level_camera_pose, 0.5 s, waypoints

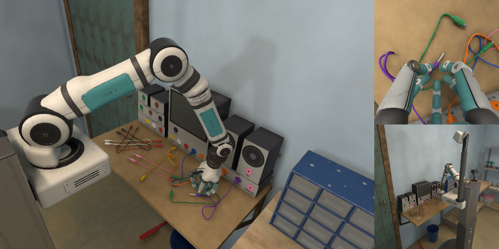R 118 805 727, -20 98 2, 42 6 91, 29, tips 0 -23 147, 21 -7 147, 13 18 147, -13 18 147, -22 -7 147. Base. Camera 853, 4 55 83, 100 -7 0
R530701432480598502542506591029t500500500i500500500m500500500r500500500l500500500 B500500500

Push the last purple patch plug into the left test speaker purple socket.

R528708430479598502542507591028
